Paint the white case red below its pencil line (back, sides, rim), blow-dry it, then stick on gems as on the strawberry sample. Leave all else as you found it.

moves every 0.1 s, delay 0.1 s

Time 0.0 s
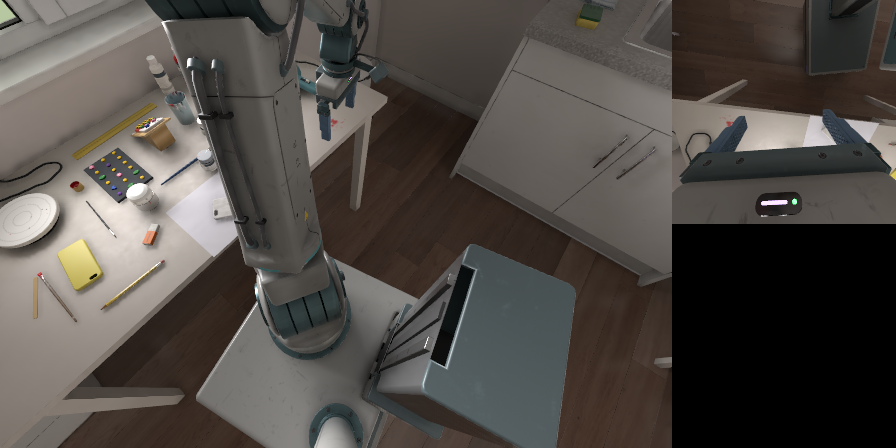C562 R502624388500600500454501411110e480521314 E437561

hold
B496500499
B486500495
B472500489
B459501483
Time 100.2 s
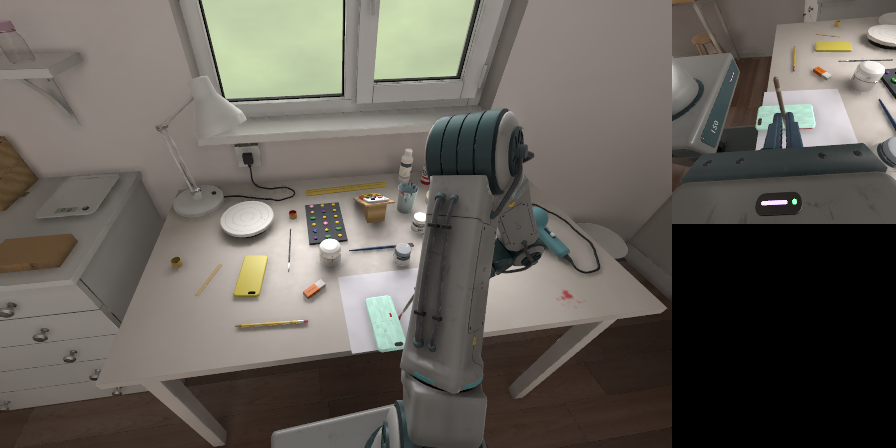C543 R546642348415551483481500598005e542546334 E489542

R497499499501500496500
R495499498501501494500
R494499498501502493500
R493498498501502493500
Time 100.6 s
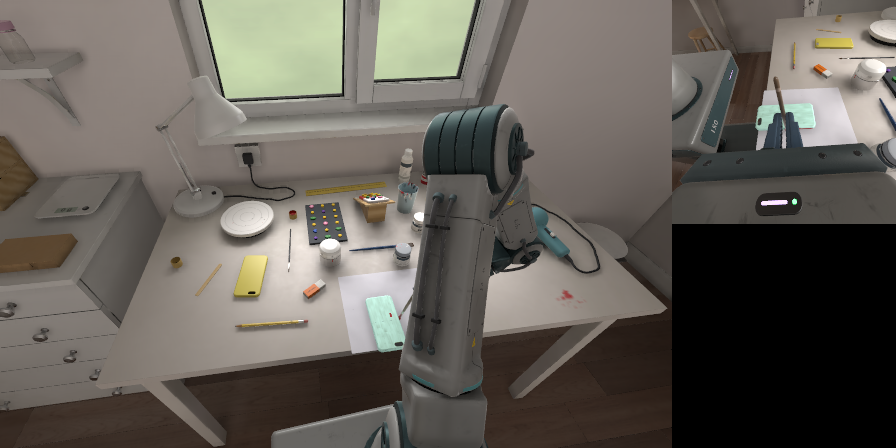C543 R544642348419556485482500598005e539543330 E489542

R494498498502501493500
R495498498501501493500
R496499499501501494500
R497500500
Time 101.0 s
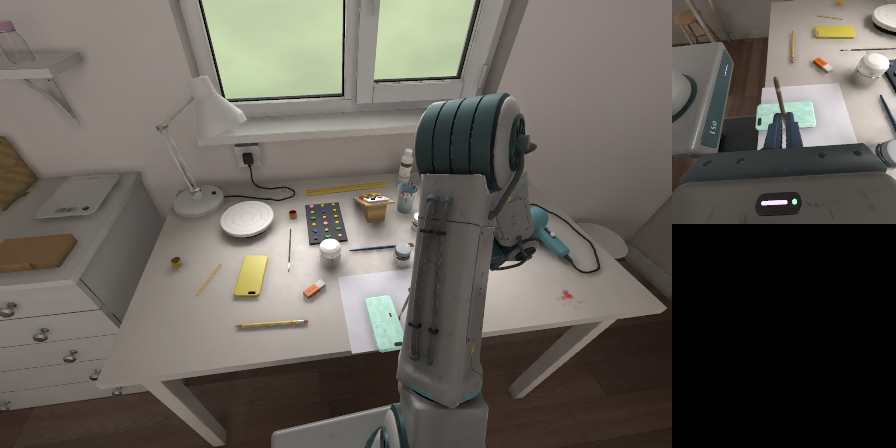C543 R542641347424563487483500599005e536539325 E489542

R497500501
R497500503
R497500506500499500500
R498500508
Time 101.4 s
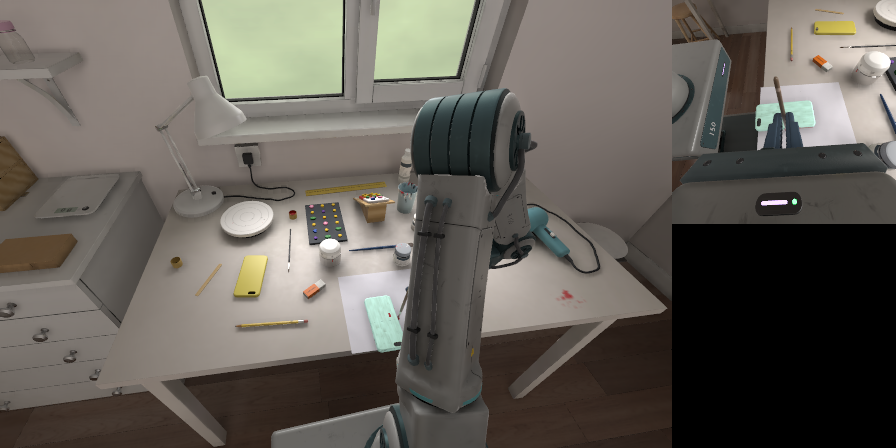C543 R541641347426566488484500599005e534537324 E489542

R498500508
R498500507500499500500
R498500508
R498500508
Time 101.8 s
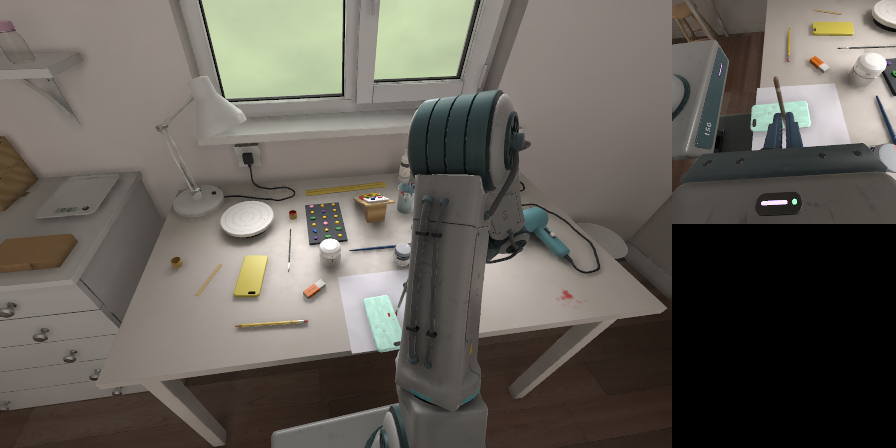C543 R540641351426566487483500598005e534538325 E489542

R497499508500499500500
R498499508
R498500508500499500500
R498500507
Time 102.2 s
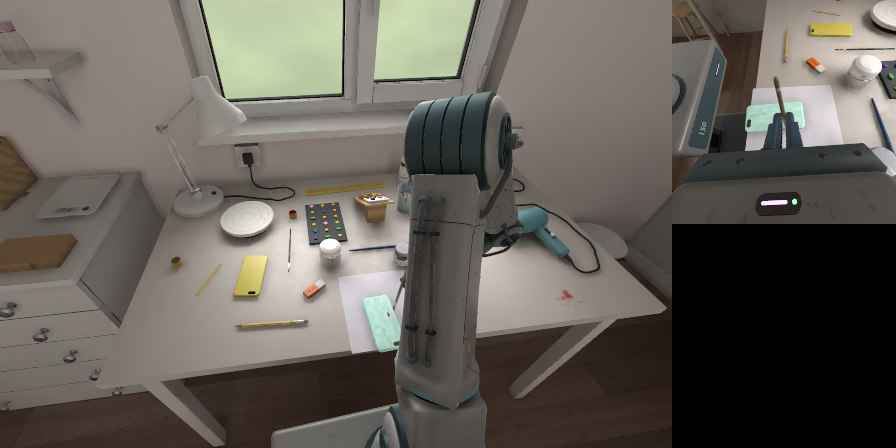C543 R539641354426566486481500598005e533539326 E489542

R497500508500499500500
R497500508
R497500508500499500500
R498500508
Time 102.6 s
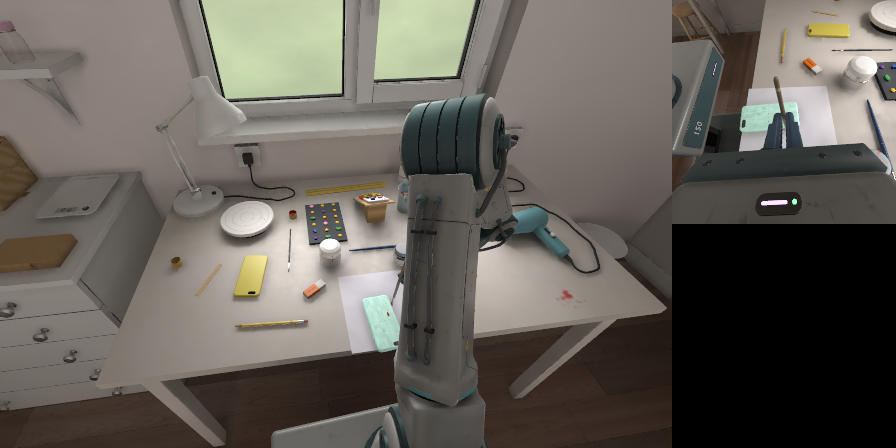C543 R538641357426566485480500598005e532540328 E489542

R498500508500499500500
R498500507500497500500
R498500506500495500500
R498500505500493500500
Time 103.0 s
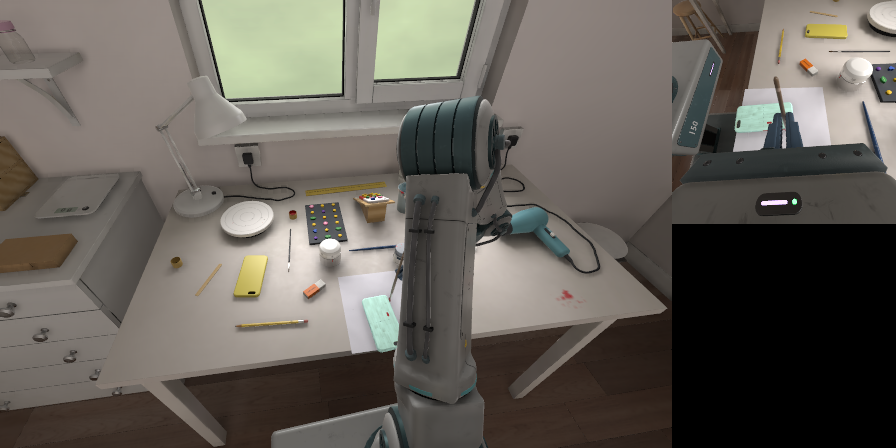C543 R537641361427566483478500597005e532542330 E489542

R499500503500492501500
R499500502500494500500
R500500501500497500500
hold
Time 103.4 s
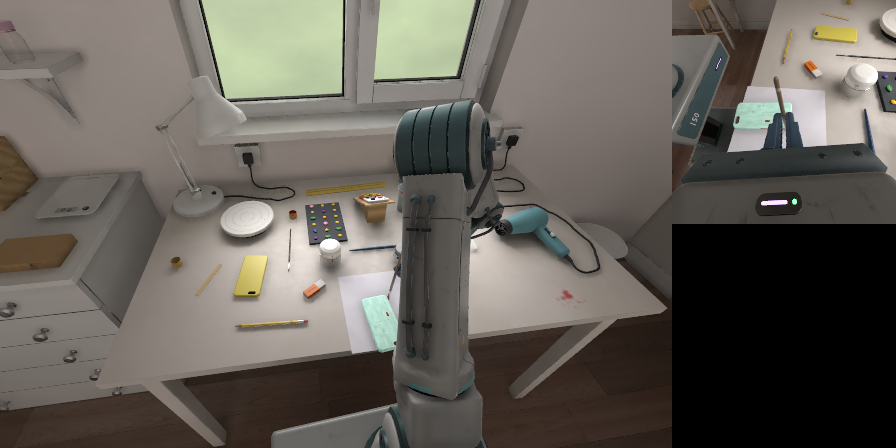C543 R536641362429566476468500595005e531544332 E489542

hold
hold
hold
R499500500500499500500
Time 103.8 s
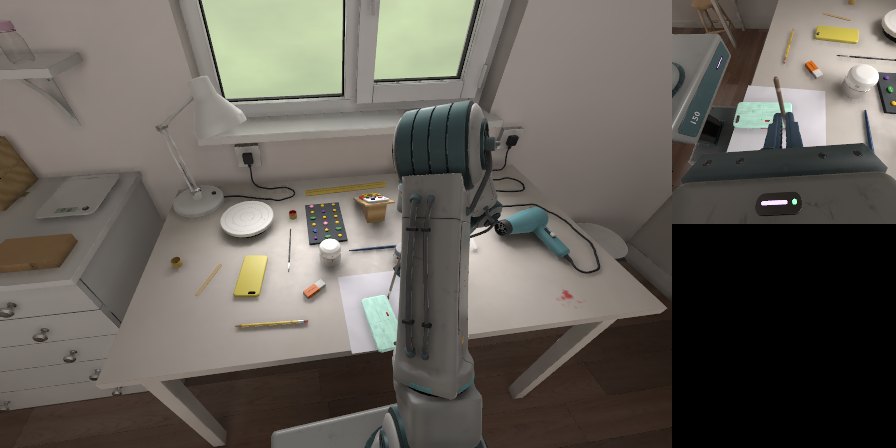C543 R536641362429566475467500594005e531544332 E489542

R498500501500496500500
R498500502500490500500
R498500503500485500500
R498500504500483500500
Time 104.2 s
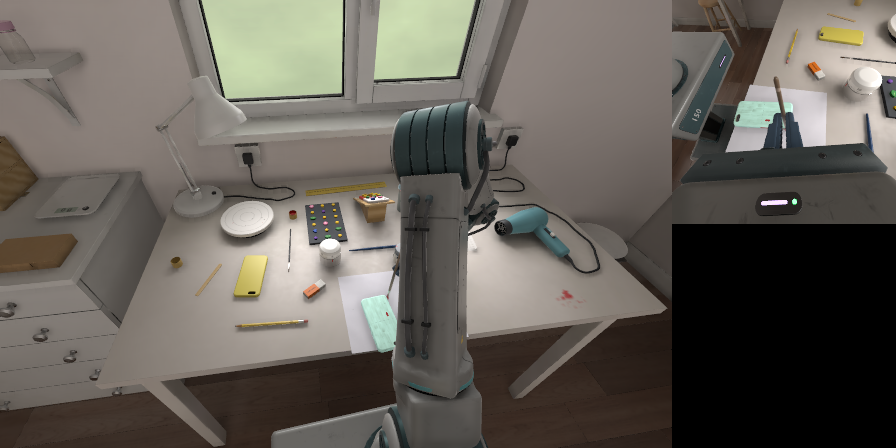C543 R536641363430566471461500592005e530544333 E489542

R498500503500482500500e491510510
R498500503500481500500
R497500503500481500500
R498500502500482500500
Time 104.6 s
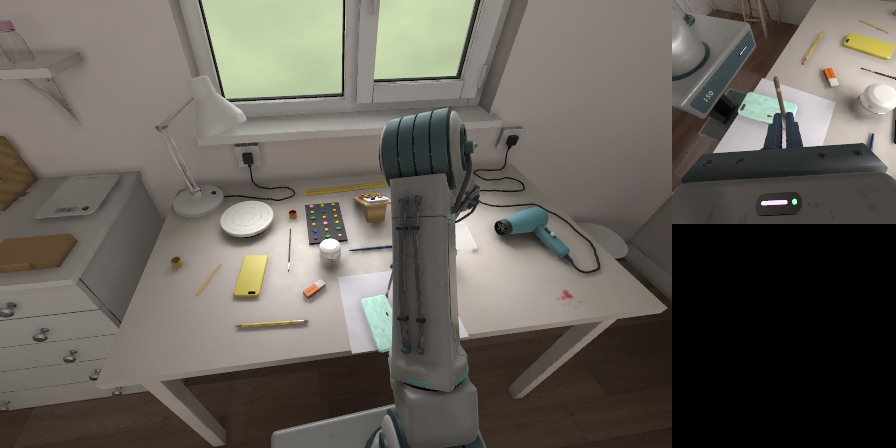C543 R535641364442566451436500577005e527549338 E489542

R498500502500482500500
R497500502500481500500
R496500502500481500500
R497500502500482500500
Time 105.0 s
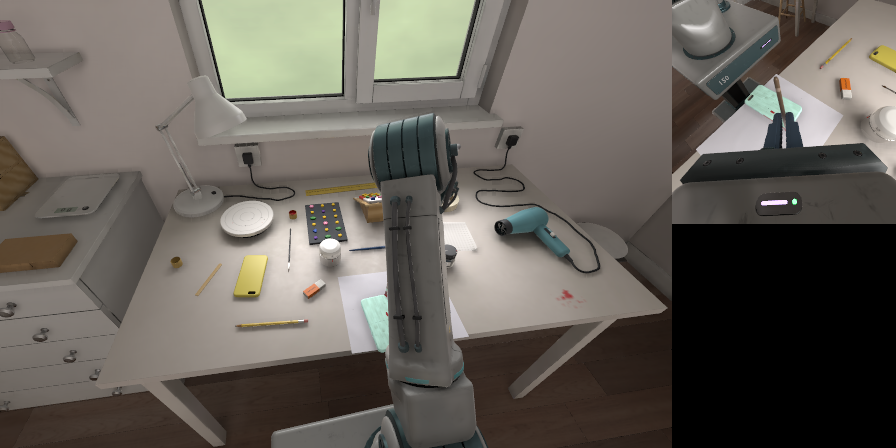C543 R534641365455566439420500560005e524551339 E489542

R497500501500482500500
R497500501500481500500
R496500501500481500500
R496500501500481500500
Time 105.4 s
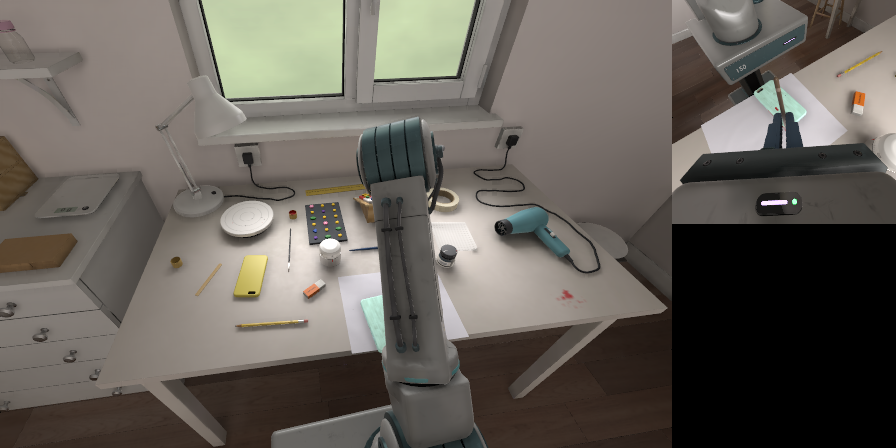C543 R533641366473566430407500536005e520552340 E489542

R497500501500481500500
R497500500500483500500
R497500500500487500500
R498500500500493500500
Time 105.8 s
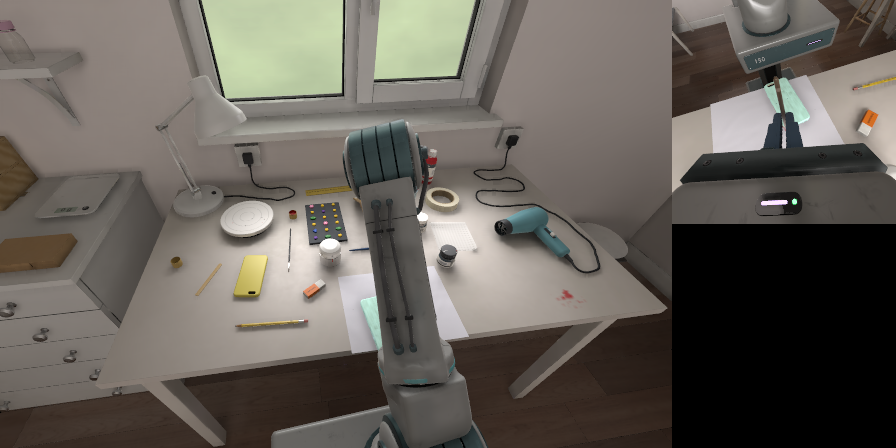C543 R531641366493566425400500510005e516553340 E489542

hold
hold
hold
hold
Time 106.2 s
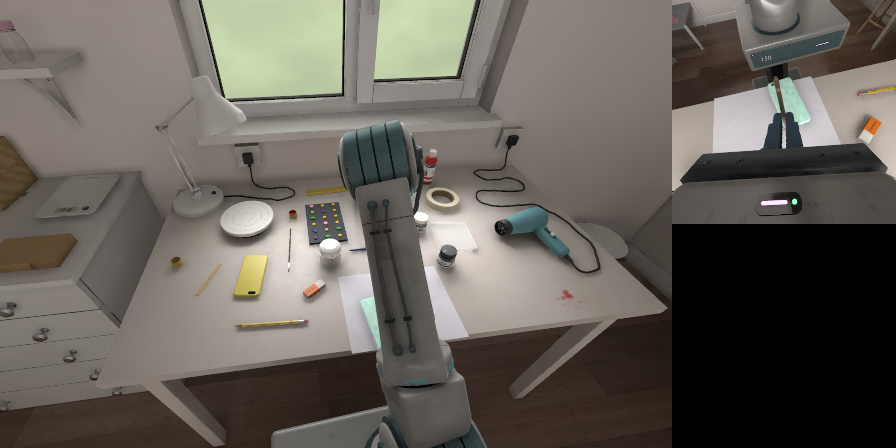C543 R531641366497566425400500504005e514553340 E489542

R500500500502499501500
R501500499504498501500
R501501494509496501500
R502502490513493501500
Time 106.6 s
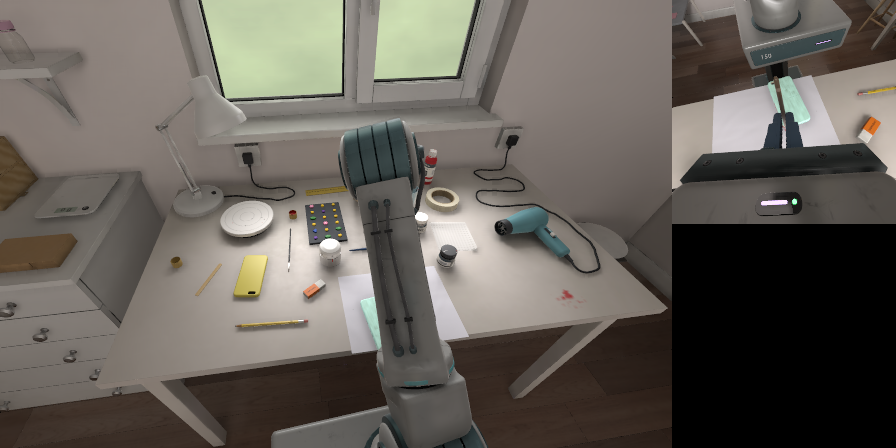C543 R531641366498568427400499502005e514550337 E489542

R502502487516492502500e497472469
R502504488517492502500
R502504488517492502500
R502504488517491502500
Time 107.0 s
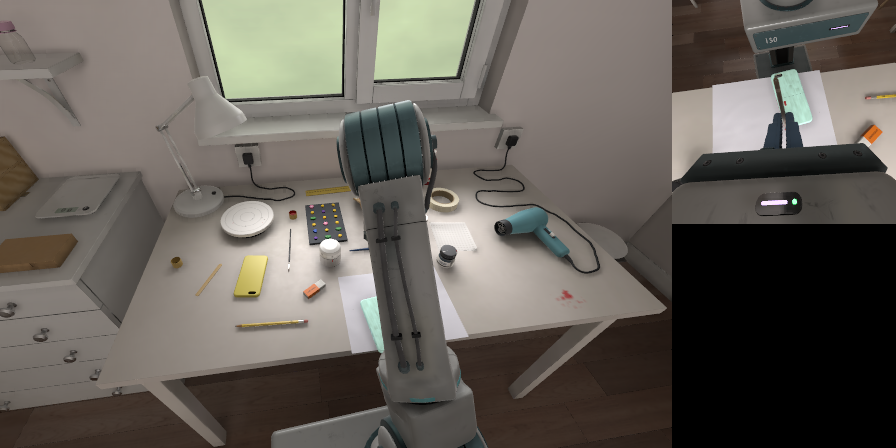C543 R532642361503582442400498492005e514541327 E489542

R502504488517492502500
R502503489516492502500
R502502491514493501500
R501501492511494501500
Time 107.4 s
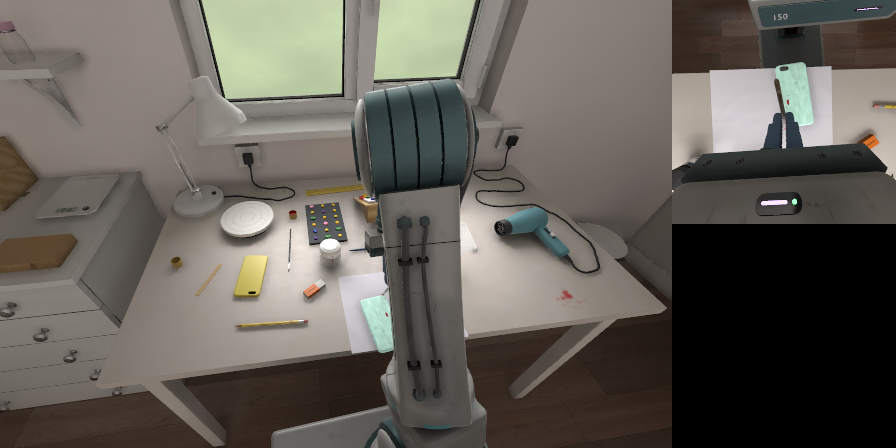C543 R533643356506593464402498479005e517531312 E489542

R501500494506497501500
R501499496502500500500
R501500498
R500500497500501500500
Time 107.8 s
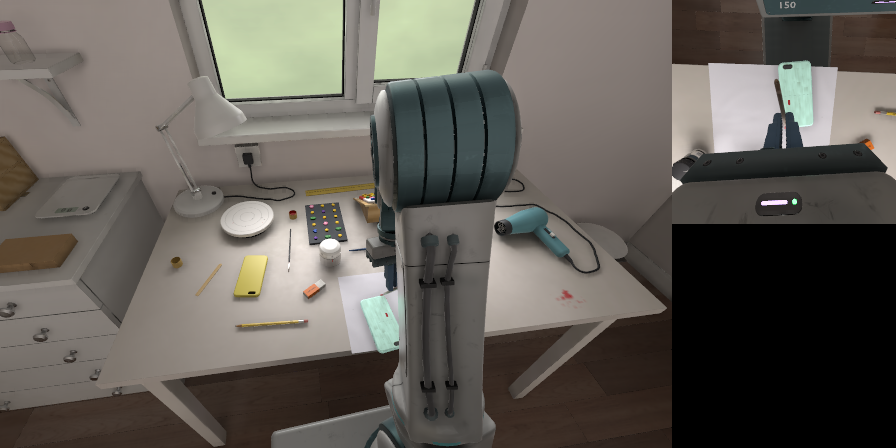C543 R533643354507596474403500475005e520528304 E489542

R498500497
R494500497
R490500496
R489500496
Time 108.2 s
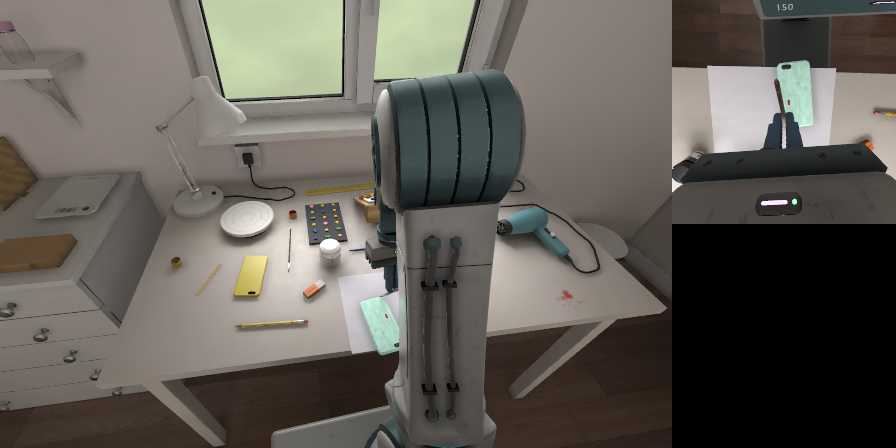C543 R532644352507596474403500475005e520527303 E489542

R489499496
R488500496500499500500
R488500496
R488500496500499500500
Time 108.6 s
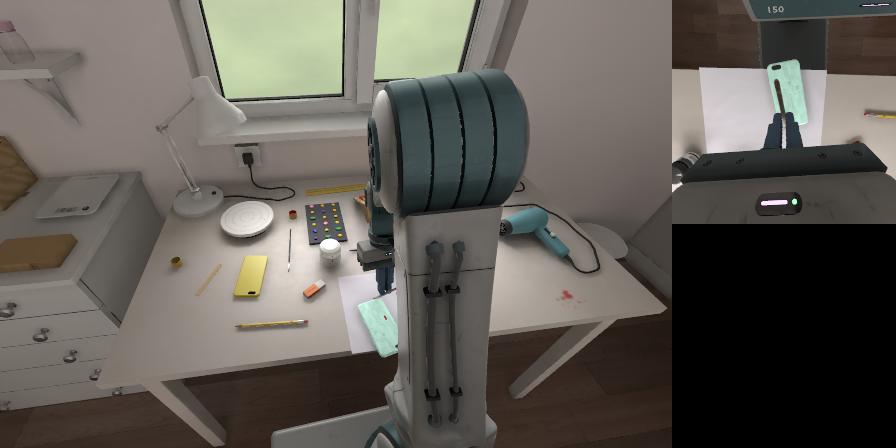C543 R527643351507596474403500475005e519527301 E489542

R488499496500499500500
R489499498499498500500
R494499504495499499500
R499500511491500498500
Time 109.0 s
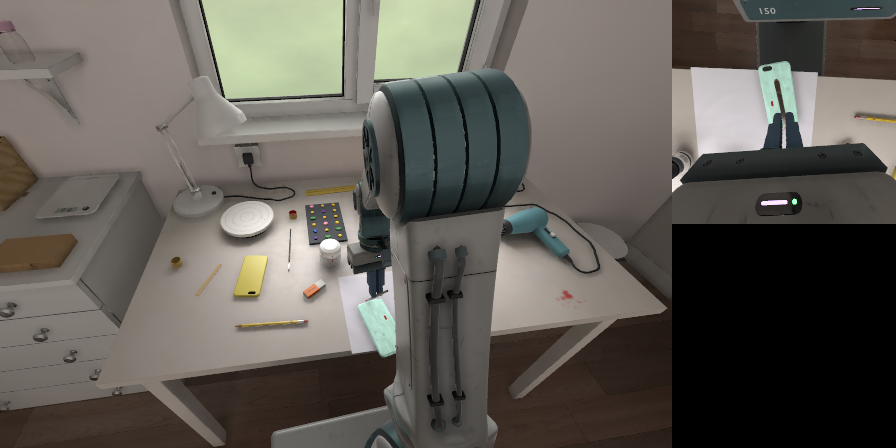C543 R522643349508596474404500473005e518527300 E489542

R503500516486500496500
R505500518482500495500
R505500519481500495500
R506502520481500495500
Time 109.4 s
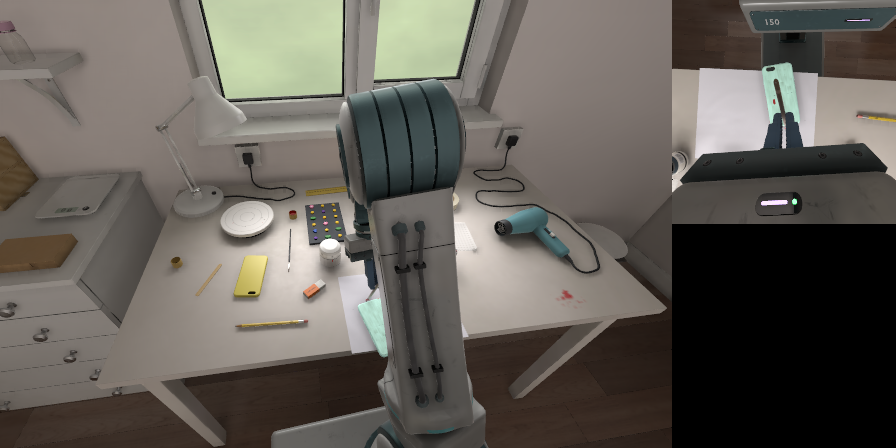C543 R523643355512589456404500473005e512533314 E489542

R506503520482500494500
R506503520482500494500
R506502520482500494500
R507502519482500494500
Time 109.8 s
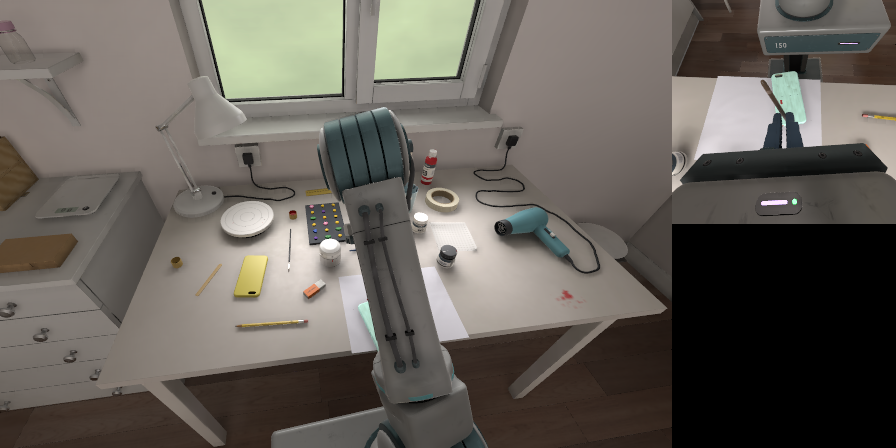C543 R525642364519570431404499473006e507551336 E489542

R506501517484500495500
R504500514487500496500
R502499508492499497500
hold
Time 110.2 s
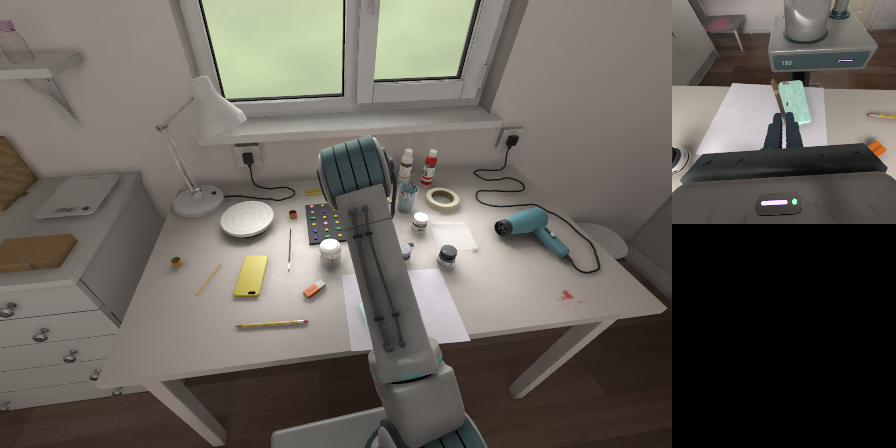C543 R527642370522553418404500473005e507562345 E489542

R500500500500500500500
hold
hold
hold
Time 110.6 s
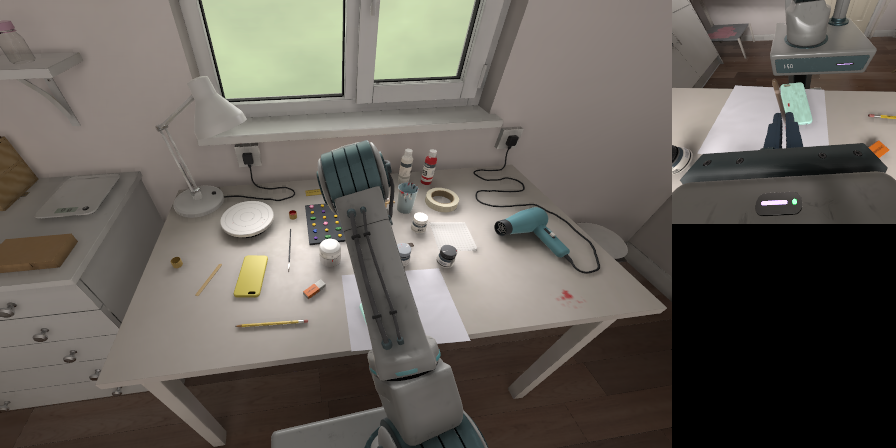C543 R527642371523551417404500473005e506564347 E489542

R500500498500499500500
R500500497500498500500
R500500496500499500500
R502500496500501500500
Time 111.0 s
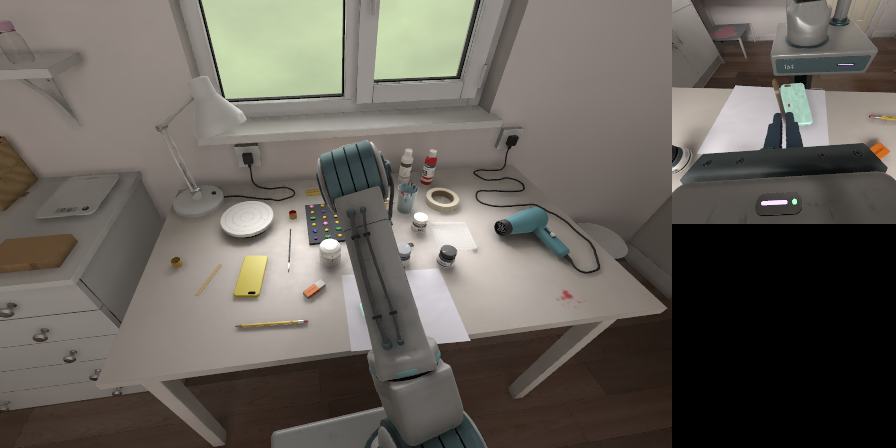C543 R527642370524551417404500472005e506564346 E489542

R501500497
R499499498
R497499498
hold
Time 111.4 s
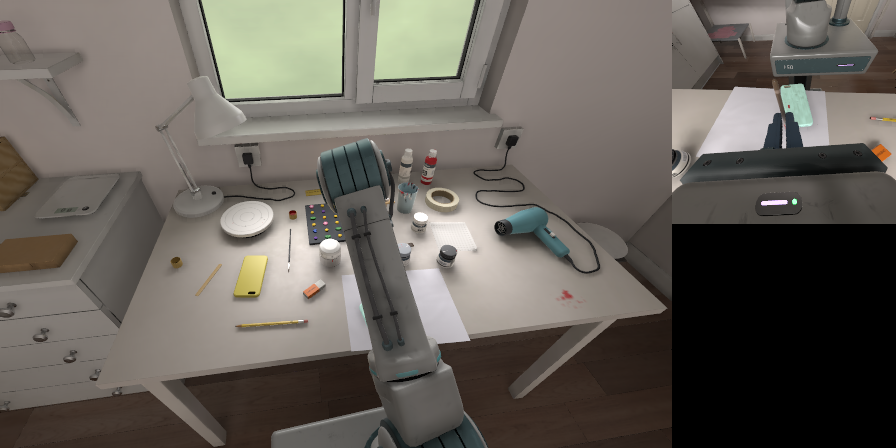C543 R527642369524551417404500473005e506563346 E489542

R497500500
R496500501
R495500500e494502499
R495500499
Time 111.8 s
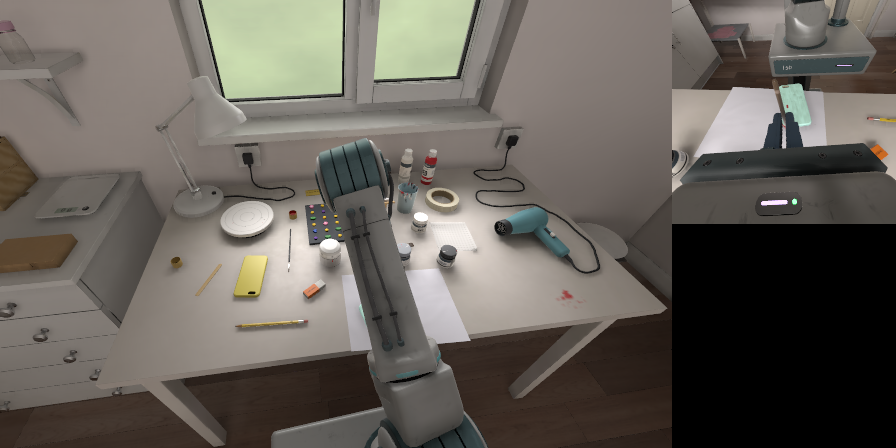C543 R526642369524551417404500473005e506563345 E489542

R497500497
R499500497
R500500497
R498500498
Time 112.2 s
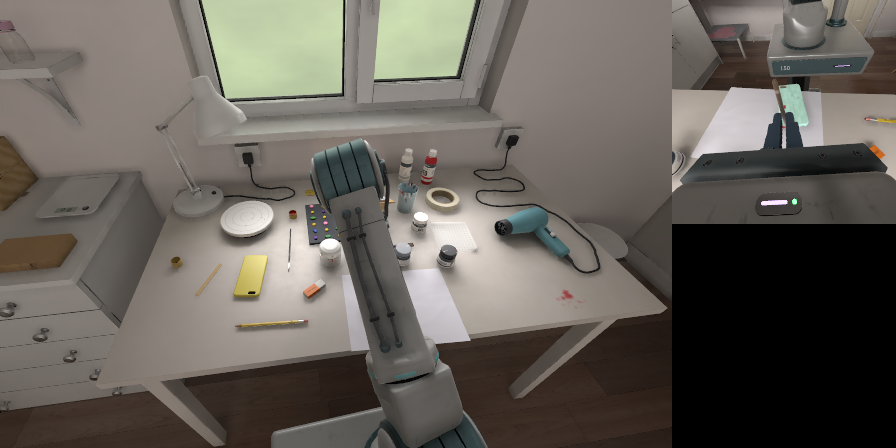C543 R524642368524551417404500473005e504562345 E489542

R498500498
R497500499
R497500500
R496500501
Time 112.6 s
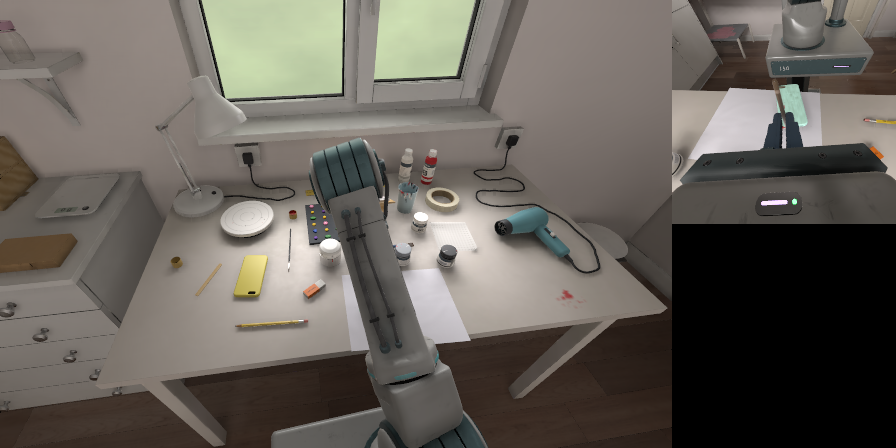C543 R524642367524551417404500473005e504562344 E489542

R495500500
R494500498
R497499497
R499499497
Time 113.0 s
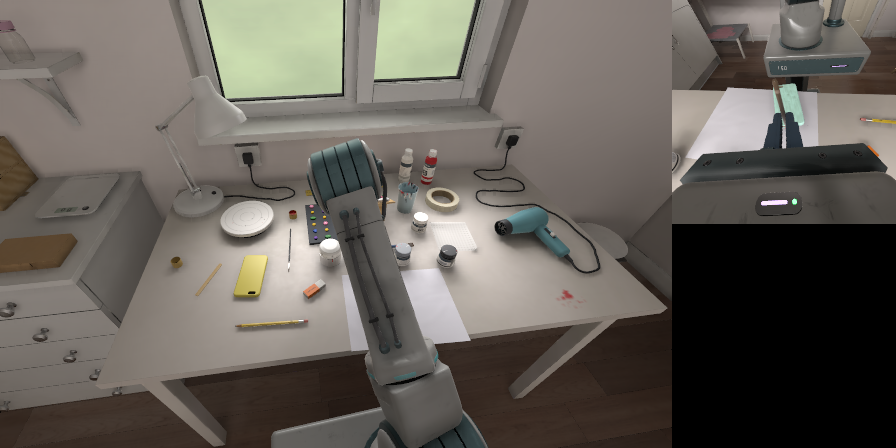C543 R522642367524551417404500473005e503562344 E489542

R500500498
R499500499500499500500
R498500499
R498500499
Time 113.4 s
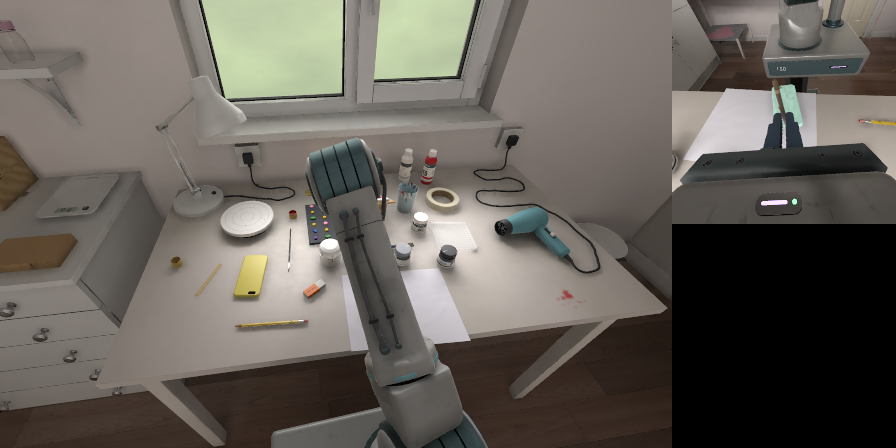C543 R521642366524551417404500472005e503561343 E489542

R498500499
R498500499
R497500500
R497500500
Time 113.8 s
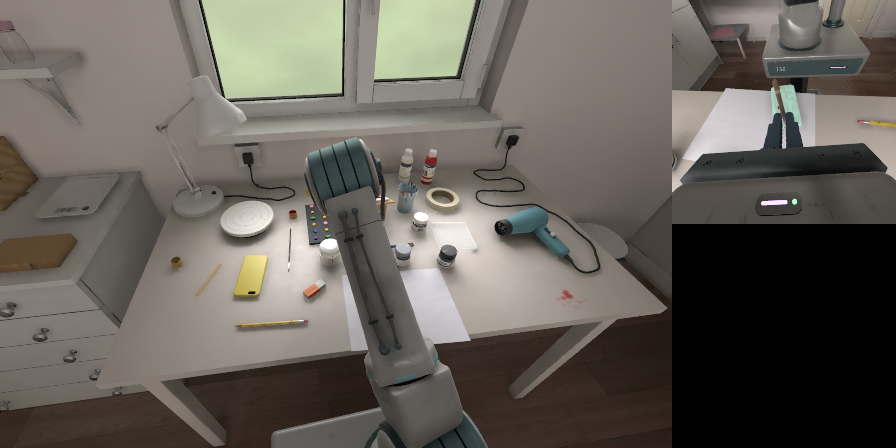C543 R520642366524551417404500472005e502561343 E489542

R495500500
R494500498
R496500497500499500500
R499500497
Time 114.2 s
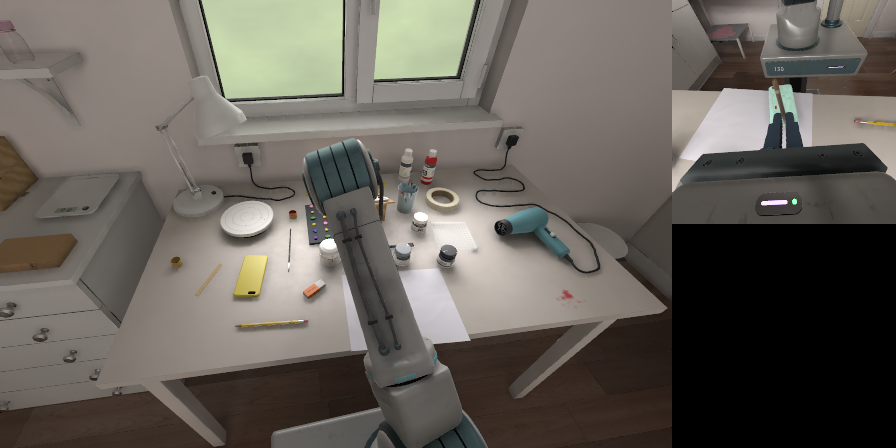C543 R518642366524551417404500472005e501561343 E489542

R500500498
R499500499
R498500499500499500500
R498500499
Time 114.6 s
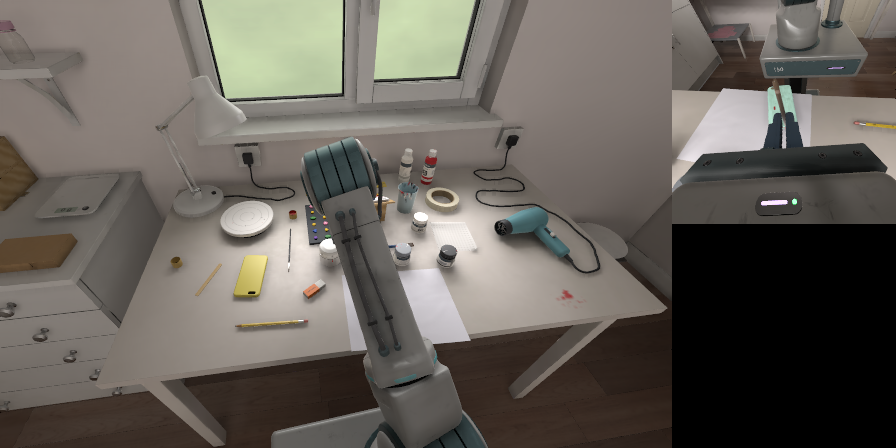C543 R518642365525551418404500471005e501561342 E489542

R498500499
R498499499
R499499498502499501500
R499499497504497502500
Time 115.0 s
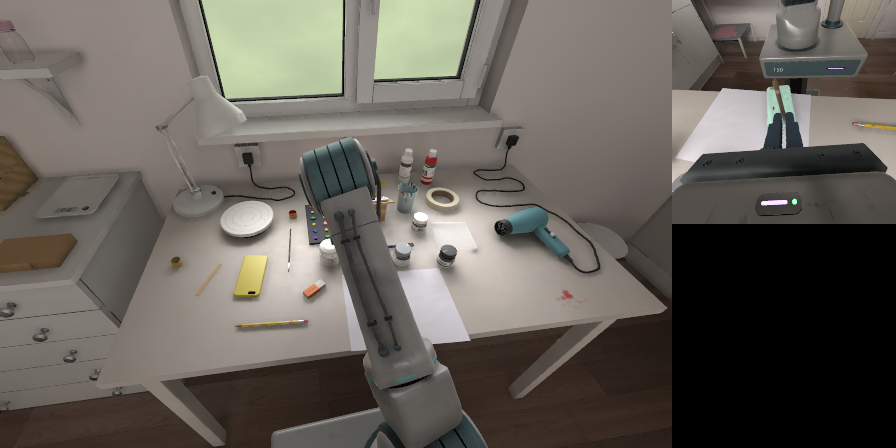C543 R517642364526551418405500470005e500560342 E489542

R499499494507495503500
R499498491510494503500
R500497491510494503500
R501498492508495503500
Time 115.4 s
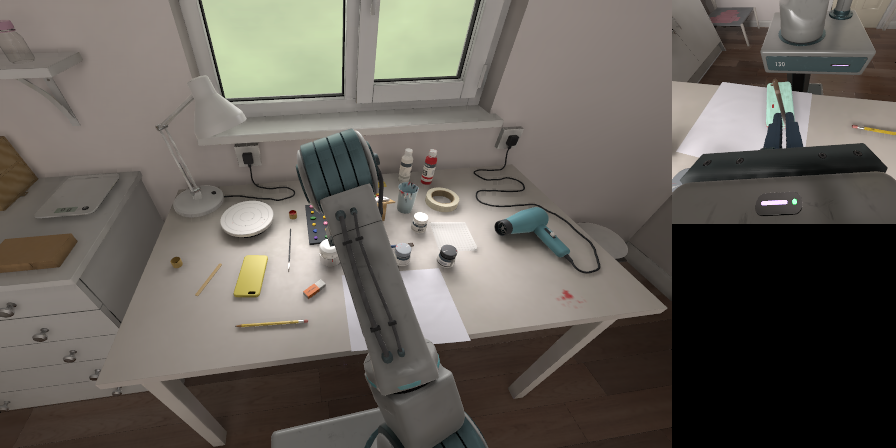C543 R517642362529559425407500464005e500554336 E489542

R500500495505497502500
R500499496
R501499498500499500500
hold
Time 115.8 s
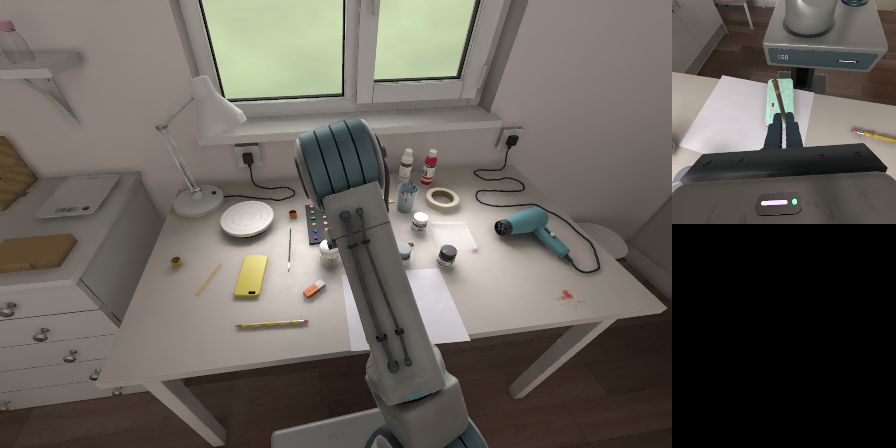C543 R517641360530566431408500460005e501548331 E489542

hold
hold
R500500500
hold
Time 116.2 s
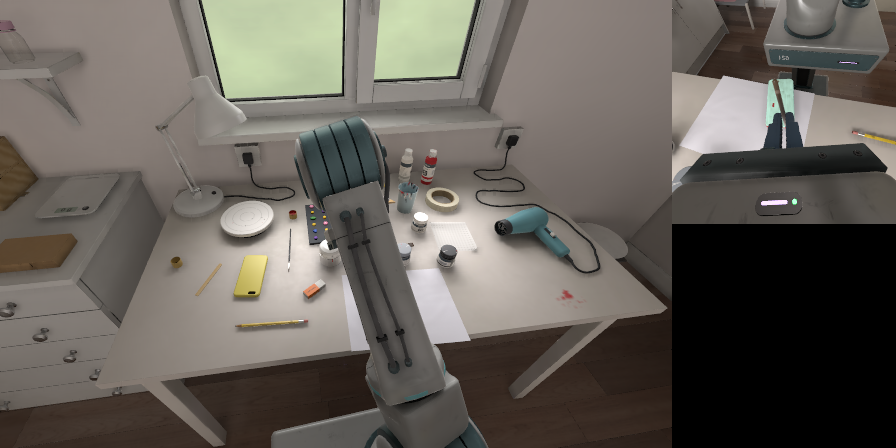C543 R517641359531566431409500459005e501548331 E489542

hold
R499500499500499500500
R498500498500498500500
R496500498500497500500
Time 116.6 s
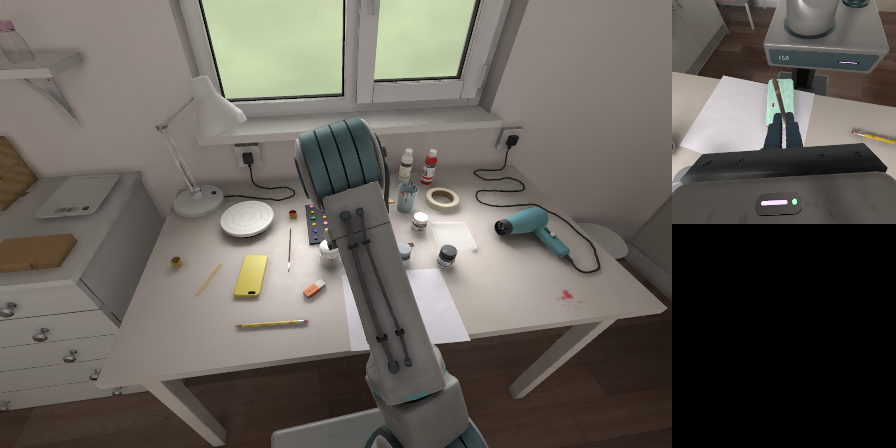C543 R517641359531566431409500459005e501548330 E489542

R496500497500495500500
R497500497500491500500
R497500497500487500500
R497500498500484500500
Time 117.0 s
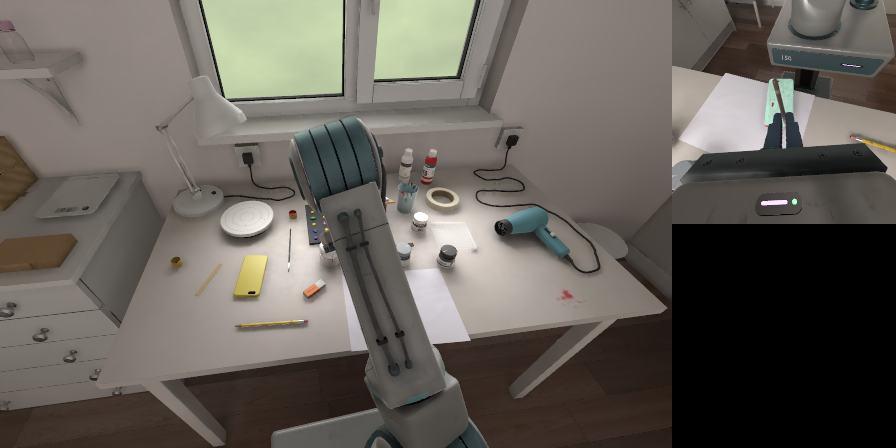C543 R515641358537566434413500451005e499547329 E489542

R496500499500482500500
R497499498500482500500
R497500497500481500500
R498500497500481500500
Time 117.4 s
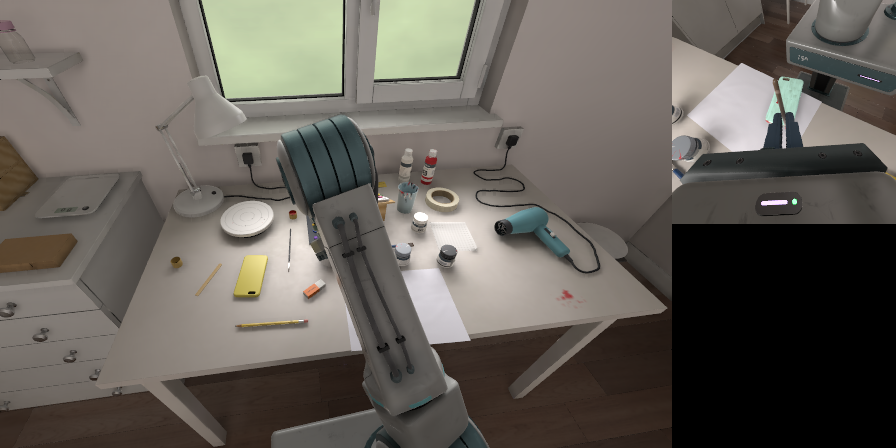C543 R514641357552566445427500432005e497545324 E489542

R498500498500481500500
R498500497500481500500
R498500497500482500500
R499499497500482500500
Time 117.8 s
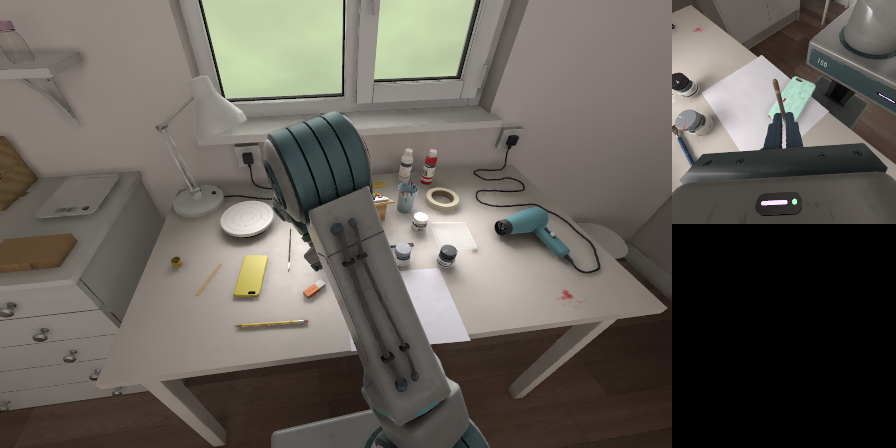C543 R513641356565566461449500414005e495542319 E489542

R499500497500482500500
R499500497500481500500
R499500497500482500500
R500500497500485500500
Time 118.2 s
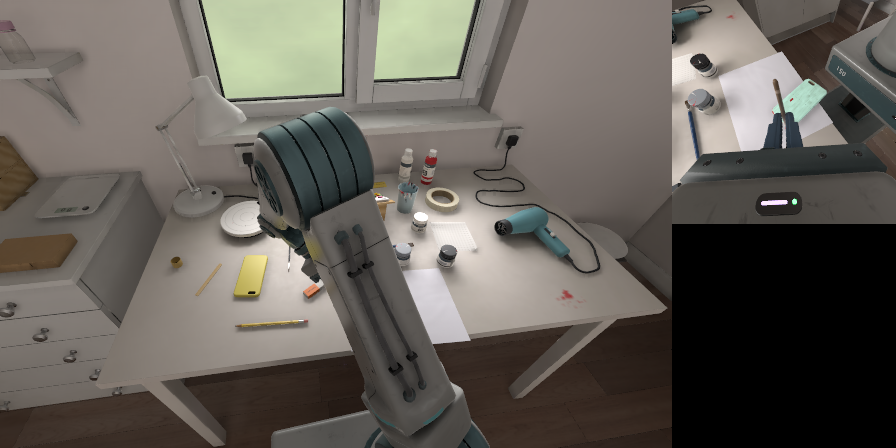C543 R512641355573566480473500404005e495538312 E489542

R500500498500488500500
R500500499500493500500
hold
hold
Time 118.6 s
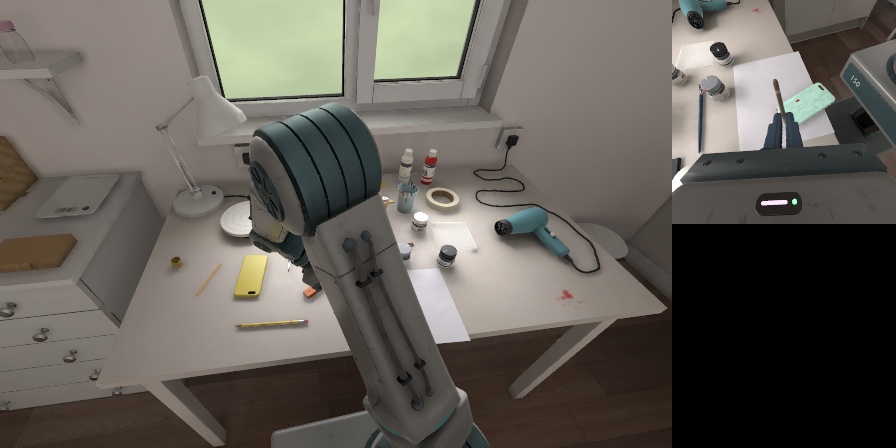C543 R512641354575566493491500400005e495536308 E489542

hold
hold
R500499499500499500500
R500500497500498500500
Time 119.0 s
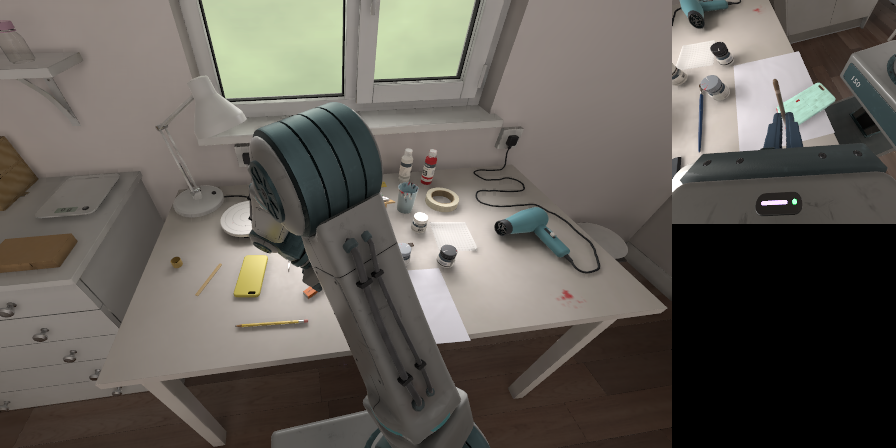C543 R512641354575566493491500400005e495536308 E489542

R501500495500497500500
R501500495500495500500
R501500495500490500500
R500500496500485500500
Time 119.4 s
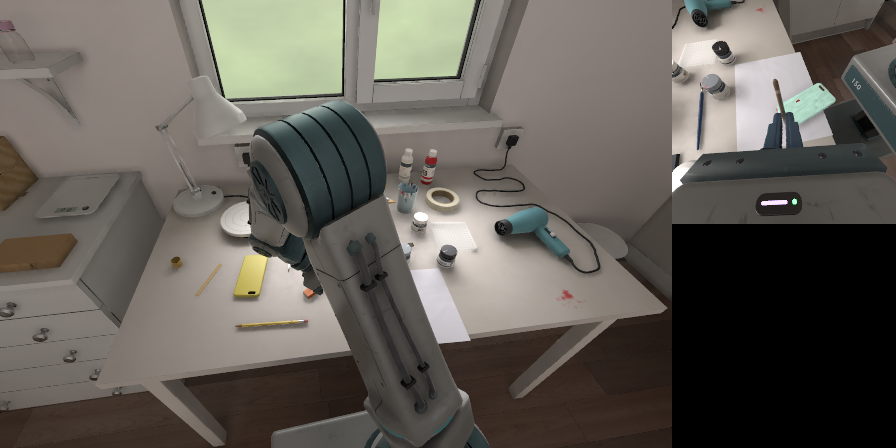C543 R512641353575566496495500400005e496535306 E489542

R500499496500482500500
R500500497500481500500
R501500497500481500500
R501500496500482500500
